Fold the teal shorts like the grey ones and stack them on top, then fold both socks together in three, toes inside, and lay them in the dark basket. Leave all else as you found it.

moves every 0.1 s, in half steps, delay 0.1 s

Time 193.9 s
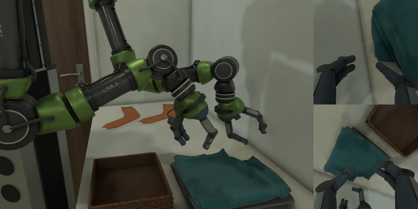C517 R521571396515596523419499559048t500467646i512532647m488532647e420540363 L572580424566575490427566514047t500532646i512468646m488468646e471537464

R490500524492484498500m500499500 L494498538527530505500i500501500m500501500
R490502524491484500500 L494498538529530506500
R490502524493484501500 L493498539529530506500
R492502525493486501500t500501500i500499500 L495498540529528506500t500499500
R492502525493486501500 L493498539529528506500t500500499i500501500m500501500
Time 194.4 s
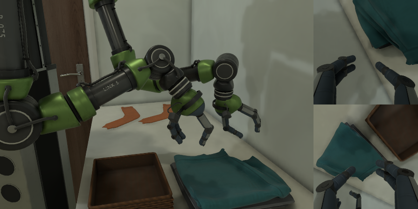C517 R519572402513597519413502549046t500468646i512531647m488531647e422540362 L571580433561579492431558545045t500531646i512469646m488469646e471537465

R492502525491486500500m500498500 L493498539529530504500t500499500
R491500522494484499500m500499500 L492498538529530504500i500501500
R491500522494484499500t500501500i500499500m500498500 L492498538529530506500
R491502522494484499500m500500499 L490498537529530506500i500501500m500501500
R491502522491486500500m500499500 L490498537529530506500t500499500
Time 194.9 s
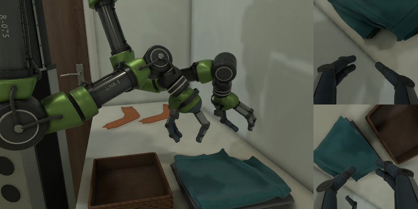C517 R517572407511598515408505538044t500469646i512530647m488530647e423540362 L570580442556583496443542570044t500530646i512470647m488470646e470537465

R491502522491486500500 L490500537529530504500t500499500i500501500
R491502522493486501500 L491498536527530505500t500500499
R491502522495486502500 L490498537523530507500t500501500
R493502521495486502500 L488496537517530511500t500501500
R493500521495486502500 L488496537512532515500
